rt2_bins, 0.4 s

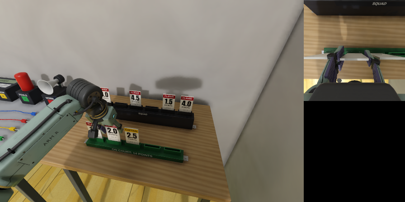R 633 257 111, 38 0 -92, -1 -100 0, 57. Camera 243 16 541, 81 15 -56, 19 -98 0

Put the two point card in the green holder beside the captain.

0 128 128 121 128 128 128 144
